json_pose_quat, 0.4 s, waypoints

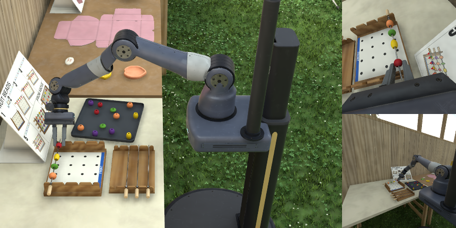R 680 81 67, 0 66 -75, 100 0 0, 21. Base. Camera 316 1633 1376, -4 -80 -60, -100 3 2
{"arm": {"position": [0.680, 0.081, 0.067], "rotation": [0.251, -0.663, -0.660, -0.250], "gripper": 0.021}, "base": [0.000, 0.000, 0.000]}

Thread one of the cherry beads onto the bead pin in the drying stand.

{"arm": {"position": [0.680, 0.094, 0.052], "rotation": [0.269, -0.655, -0.652, -0.272], "gripper": 0.000}}
